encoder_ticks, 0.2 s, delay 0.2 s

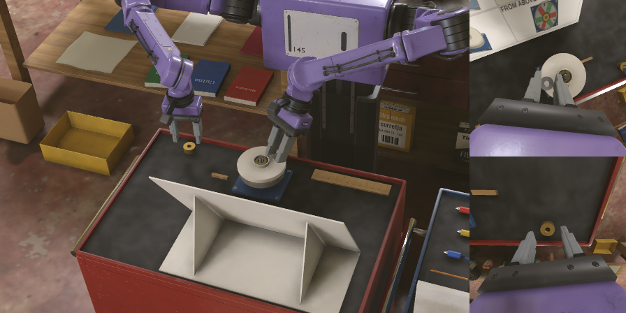R joints 132 68 46 123 72 95 10, 419 -279 49, 0 0 -100, 17 -99 0, 51. L joints 128 26 64 113 79 61 36, 491 -7 122, 40 -25 -88, -54 -84 0, 27. Torso joints 788. Base. Camera 1761 472 1403, -66 -31 -69, -35 93 -8
3554,2823,2575,3452,2867,3125,2165,51,3499,2341,2771,3330,2949,2740,2462,27,788,0,0,2048

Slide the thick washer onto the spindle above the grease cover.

3554,2823,2575,3452,2868,3125,2165,51,3463,2253,2797,3276,2946,2725,2480,19,788,0,0,2048
